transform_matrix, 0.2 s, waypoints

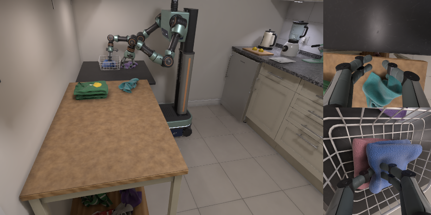R 649 -281 14, 12 35 -93, 5 93 36, 11, tips 0 -14 144, 12 14 146, -12 14 146. L 511 260 119, 20 -24 -95, -98 1 -21, 22, tips 0 20 146, 12 -19 147, -12 -19 147. Base. Camera 633 1822 632, -24 -83 -50, -97 24 5
right matrix: -0.991 0.049 0.123 0.649 0.090 0.931 0.354 -0.281 -0.097 0.362 -0.927 0.014; gripper: 0.011; thumb: 0.000 -0.014 0.144; index: 0.012 0.014 0.146; middle: -0.012 0.014 0.146
left matrix: -0.056 -0.978 0.201 0.511 -0.971 0.007 -0.238 0.260 0.231 -0.209 -0.950 0.119; gripper: 0.022; thumb: 0.000 0.020 0.146; index: 0.012 -0.019 0.147; middle: -0.012 -0.019 0.147
base: 0.000 0.000 0.000

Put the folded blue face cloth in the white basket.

right matrix: -0.991 0.047 0.127 0.650 0.086 0.943 0.321 -0.282 -0.105 0.328 -0.939 0.013; gripper: 0.046; thumb: 0.000 -0.033 0.145; index: 0.012 0.033 0.147; middle: -0.012 0.031 0.147
left matrix: -0.056 -0.978 0.201 0.511 -0.971 0.007 -0.239 0.260 0.232 -0.209 -0.950 0.119
